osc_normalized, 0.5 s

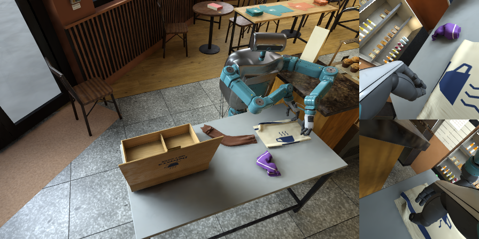R 415 148 55, 0 0 -100, 97 23 0, 32, tips 15 24 124, 21 70 125, 4 71 125. L 594 88 82, 0 0 -100, -91 42 0, 0, tips 14 -39 124, 22 -48 125, 4 -49 125. Base. Camera 1227 -977 1162, -67 22 -70, 33 95 -2

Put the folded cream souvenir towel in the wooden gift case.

[-0.109, -0.280, 0.078, -0.008, -0.001, 0.529, 0.34, 0.000, 0.000, 0.000, 0.000, 0.000, 0.000, 0.000, 0.000, 0.000, 0.000, 0.000, 0.000, 0.000, 0.000, 0.000, 1.00, 0.000, 0.000, 0.000, 0.000, 0.000, 0.000, 0.000, 0.000, 0.000, 0.000, 0.000, 0.000]
